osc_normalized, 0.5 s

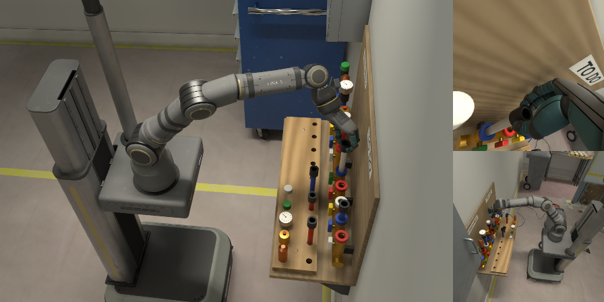R 632 23 285, 6 -6 -100, 74 -66 8, 21, tips 13 22 105, 21 56 105, 5 55 106. Base. Camera 516 -925 1348, -15 64 -76, 99 15 -7

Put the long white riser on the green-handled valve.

[-0.035, 0.034, 0.132, 0.013, 0.003, -0.001, 0.06, -0.001, -0.060, 0.001, 0.001, 0.059, 0.000, 0.000, 0.065, 0.000, 0.000, 0.000, 0.000]
